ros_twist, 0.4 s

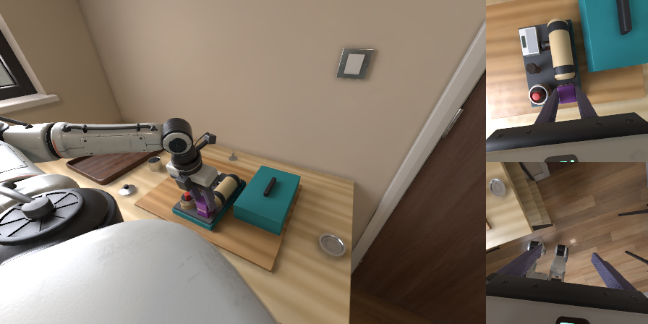R 336 -160 1002, 0 0 -100, 0 -100 0, 128. L 268 473 842, 18 9 -98, 45 -89 0, 39. Base. Head 54 34. Camera 122 72 1278, 48 67 -57, 81 -58 0

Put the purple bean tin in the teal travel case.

right_twist: {linear: {x: 0.000, y: 0.000, z: 0.000}, angular: {x: 0.00, y: 0.00, z: 0.00}}
right_gripper: {position: 0.128}
left_twist: {linear: {x: 0.000, y: 0.000, z: -0.023}, angular: {x: 0.00, y: 0.00, z: 0.00}}
left_gripper: {position: 0.031}
cmd_vel: {linear: {x: 0.000, y: 0.000}, angular: {z: 0.000}}
head: {pan: 0.00, tilt: 0.00}
